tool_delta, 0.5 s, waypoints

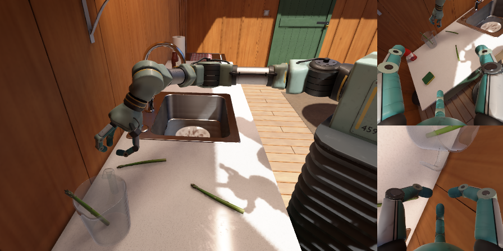R -228 385 485, -50 83 -25, -86 -49 13, 34, tips 0 -25 132, 22 13 132, -21 12 133. L 313 178 228, -80 47 38, 37 -11 92, 142, tips 0 82 147, 71 -41 147, -71 -41 147. Camera 540, 0 52 85, 100 0 0

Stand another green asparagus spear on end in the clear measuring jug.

R388482540539465515499t500501500i500500500m501499500 L500500500
